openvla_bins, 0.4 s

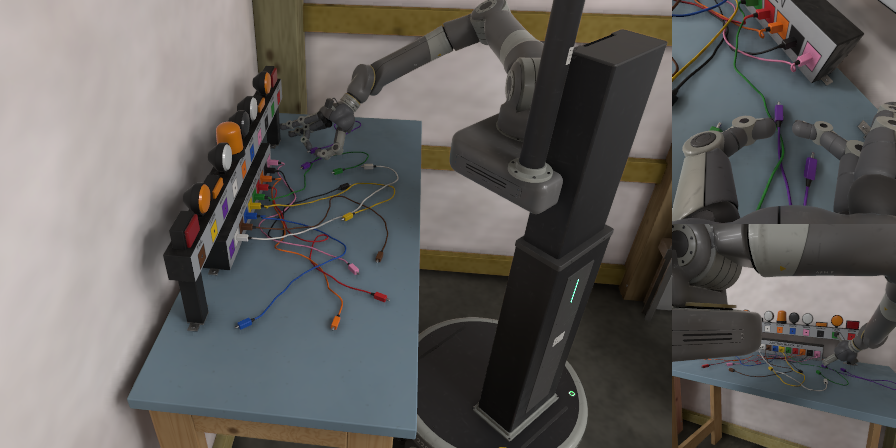R -73 -221 1776, -61 79 1, -69 -54 47, 20, tips 0 -22 158, 30 122 159, 0 21 160, -30 125 157. Base. Camera 1778, 0 -80 -60

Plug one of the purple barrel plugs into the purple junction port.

121 145 133 128 129 129 33 128 128 128 128 128 128 128 128 128 128 128 128 128 128 128
